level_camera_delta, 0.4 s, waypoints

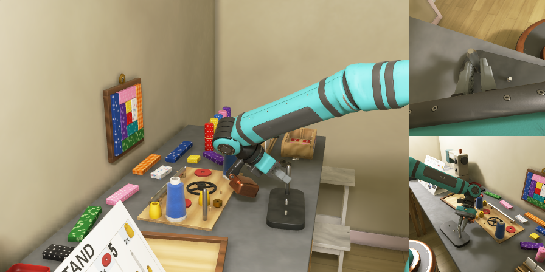R 229 497 1141, 73 64 24, 31 0 -95, 13. Base. Camera 572, 0 31 95, 100 0 0

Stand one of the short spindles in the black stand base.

R500500500500500500515 B500500500
